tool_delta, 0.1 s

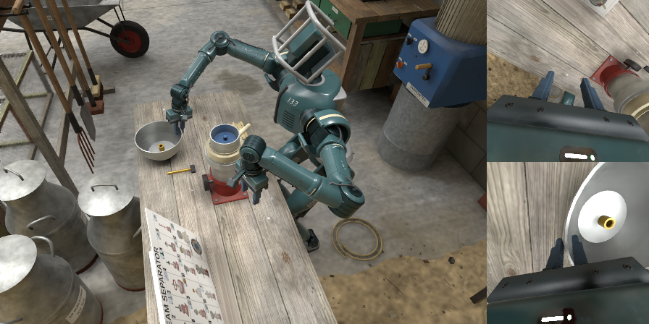R -292 1056 1163, -13 99 -9, -80 -16 -58, 17. L 29 864 652, -1 100 0, -56 -1 83, 52. Base. Camera 1854, 1 74 68, 100 -1 0

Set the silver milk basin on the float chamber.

R500500500500500500483 L500500500500500500501 B500500500
